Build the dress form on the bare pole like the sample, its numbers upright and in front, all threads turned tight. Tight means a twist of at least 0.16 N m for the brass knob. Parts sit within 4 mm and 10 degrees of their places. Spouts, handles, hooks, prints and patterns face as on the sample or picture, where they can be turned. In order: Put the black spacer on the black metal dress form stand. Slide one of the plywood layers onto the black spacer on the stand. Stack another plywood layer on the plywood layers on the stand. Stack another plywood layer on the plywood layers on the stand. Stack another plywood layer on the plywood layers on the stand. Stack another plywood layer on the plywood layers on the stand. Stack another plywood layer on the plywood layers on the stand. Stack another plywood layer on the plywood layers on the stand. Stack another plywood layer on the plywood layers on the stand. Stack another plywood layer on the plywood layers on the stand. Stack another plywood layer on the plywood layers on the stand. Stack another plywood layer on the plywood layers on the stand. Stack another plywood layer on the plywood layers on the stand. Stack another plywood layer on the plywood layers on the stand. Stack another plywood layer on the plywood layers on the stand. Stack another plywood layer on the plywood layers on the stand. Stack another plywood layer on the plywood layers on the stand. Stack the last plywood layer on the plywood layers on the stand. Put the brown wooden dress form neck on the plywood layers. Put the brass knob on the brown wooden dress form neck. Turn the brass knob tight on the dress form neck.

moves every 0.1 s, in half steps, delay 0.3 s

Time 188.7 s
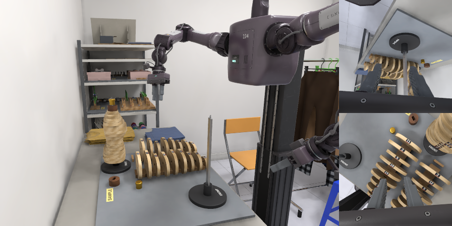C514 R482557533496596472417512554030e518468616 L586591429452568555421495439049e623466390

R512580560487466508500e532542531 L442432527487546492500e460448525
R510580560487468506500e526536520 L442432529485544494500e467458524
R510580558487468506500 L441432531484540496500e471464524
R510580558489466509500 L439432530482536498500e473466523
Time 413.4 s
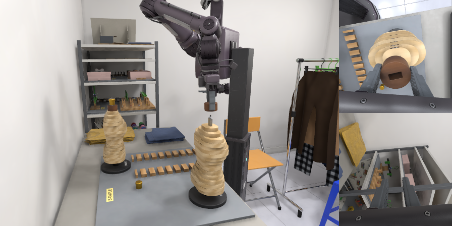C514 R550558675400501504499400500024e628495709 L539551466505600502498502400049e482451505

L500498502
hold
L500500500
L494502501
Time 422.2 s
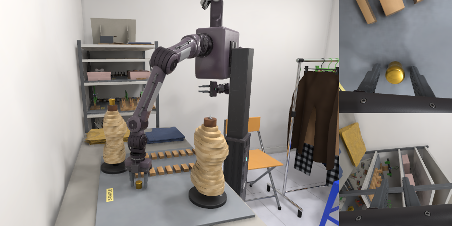C514 R550558675400501504499400500024e628495709 L463645484500600500597500477053e492505488

L502498500500500500460
hold
hold
hold
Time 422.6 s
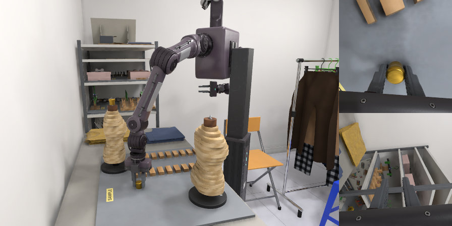C514 R550558675400501504499400500024e628495709 L463645484500600500597500477031e492505488

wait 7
L502474500
L504448499
L517426494502496500500
L536412491502492498500
L550406487503488496500
L563410484505484495500
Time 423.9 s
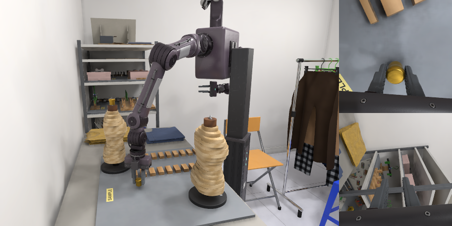C514 R549558675400501504499400500024e628495709 L463639484500600500597500477031e491499487

L567414483505482495500
L567416481504482497500
L567416481504484497500
L567416481505484495500
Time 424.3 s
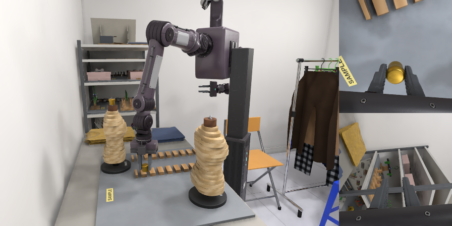C514 R550558675400501504499400500024e628495709 L473620481502600502599498486031e488477488

L565414480505482495500
L565414482505480495500
L565416480503478494500
L565416478503472494500
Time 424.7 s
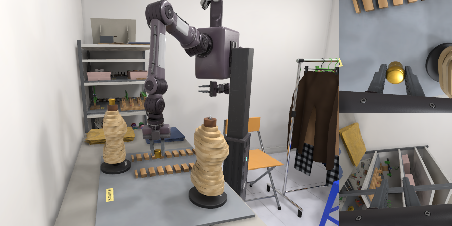C514 R550558675400501504499400500024e628495709 L487601476505600505600495500031e488459494

L563414478505466493500
L563414478505460493500
L562414476503454492500
L560414476503450492500
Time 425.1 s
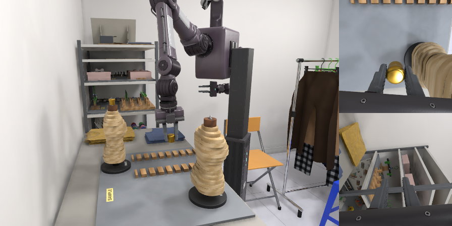C514 R550558675400501504499400500024e628495709 L501582472508599509598491518031e492445501

L559418480503450492500
L562426486499450494500e515474522
L564450502488454502500e490484527
L562476518477462509500e480492526
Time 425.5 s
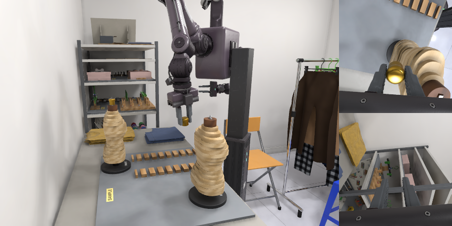C514 R550558675400501504499400500024e628495709 L514563466509598515585485550031e499434506

L549492523477474509500e480500517
L534498519483484506500e479506507
L519500511492492503500e486506502
L506500501e496502501
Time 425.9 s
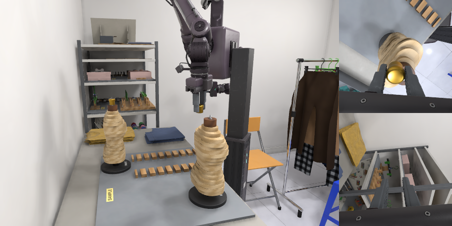C514 R550558675400501504499400500024e628495709 L528552466503600508563492577031e500430511

Le500500500
hold
hold
hold
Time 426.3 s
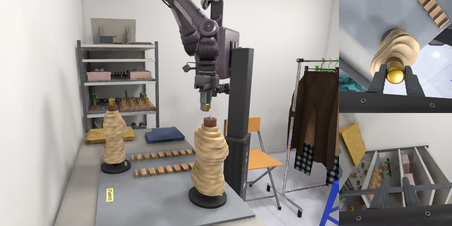C514 R550558675400501504499400500024e628495709 L533552469500600500557500582031e497431512

hold
L500500502
hold
hold
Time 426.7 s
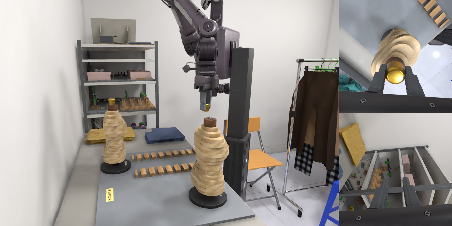C514 R550558675400501504499400500024e628495709 L532552469500600501557500582031e497431512

hold
L506500497
L513502492e489514489
L520504487e483526478
L524506485e483532474
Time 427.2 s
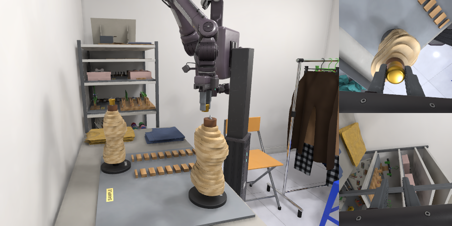C514 R550558675400501504499400500024e628495709 L532552469500600501557500582031e497431512

L516508488e487528478
L509510495e488520486
L504504499498500500500
hold
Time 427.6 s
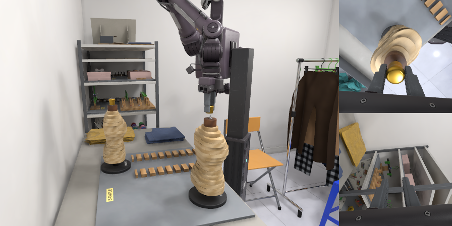C514 R550558675400501504499400500024e628495709 L536554466500600501557500582031e495436508

hold
hold
L502500502
L500502502
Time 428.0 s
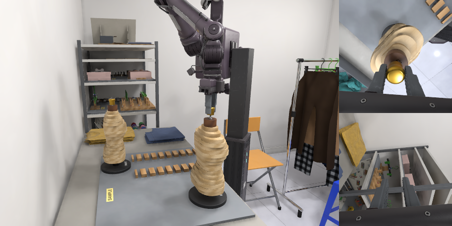C514 R550558675400501504499400500024e628495709 L537555466500600500557500582031e493438506

L500504500
L502506500
L502506500
L500506500
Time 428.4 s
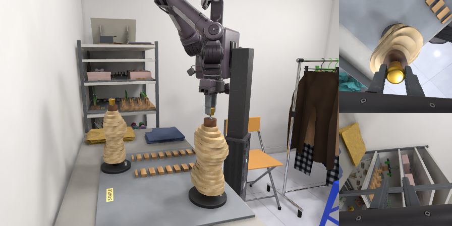C514 R550558675400501504499400500024e628495709 L537555466500600500557500582031e493438506

hold
hold
hold
L502502502
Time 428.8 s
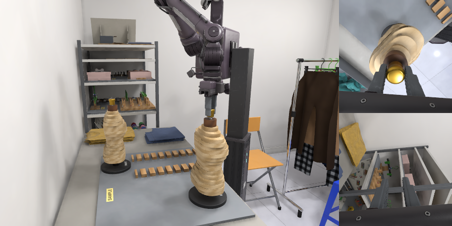C514 R550558675400501504499400500024e628495709 L537557466500600500557500582031e493439505

L502506502500504500500
L500506500500524500500
L500504502500546500500
L500504502500574500500
L500504502500596500500
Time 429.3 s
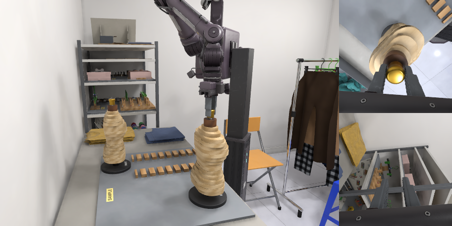C514 R550558675400501504499400500024e628495709 L537557466500600500558500581031e493440504

L500504502500604500500
L500504502500606500500
L499504504500608500500
L499504504500608500500
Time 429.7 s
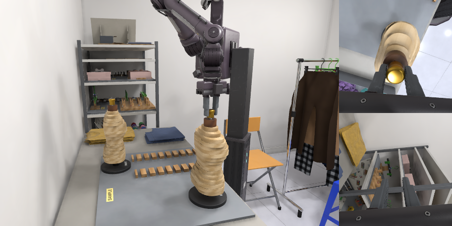C514 R550558675400501504499400500024e628495709 L537557466500600500591500541031e490443504

L499504504502606500500
L501504504500606500500
L501504504500608500500
L501504504500608500500
